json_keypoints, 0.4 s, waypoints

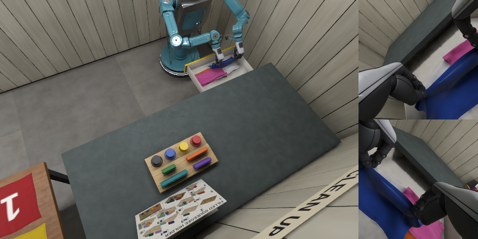R 607 -23 779, -1 0 -100, 100 0 -1, 0, tips 11 41 121, 20 44 123, 4 54 123. L 625 149 775, 0 0 -100, -100 0 0, 0, tips 17 -36 124, 21 -49 125, 6 -45 123. Base. Camera 1374 -871 2016, -34 24 -91, 48 88 6
{"right": {"points": [607.3, -23.3, 899.0, 596.5, -23.2, 779.0, 616.5, -23.2, 778.9], "thumb": [11.3, 41.4, 121.2], "index": [20.4, 44.0, 123.2], "middle": [4.1, 53.8, 122.9]}, "left": {"points": [625.4, 148.6, 895.3, 615.3, 148.6, 775.3, 635.3, 148.6, 775.3], "thumb": [17.3, -35.6, 123.9], "index": [21.3, -49.1, 125.3], "middle": [5.8, -44.6, 123.3]}, "base": [0.0, 0.0, 0.000]}

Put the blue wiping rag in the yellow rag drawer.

{"right": {"points": [628.3, -23.3, 881.7, 617.8, -23.1, 761.8, 637.8, -23.1, 761.7], "thumb": [17.4, 59.8, 112.7], "index": [18.8, 28.4, 114.5], "middle": [4.5, 50.5, 121.5]}, "left": {"points": [645.2, 148.6, 876.7, 635.2, 148.5, 756.7, 655.2, 148.6, 756.7], "thumb": [18.5, -63.0, 112.0], "index": [18.9, -29.5, 115.7], "middle": [5.2, -38.8, 119.9]}}
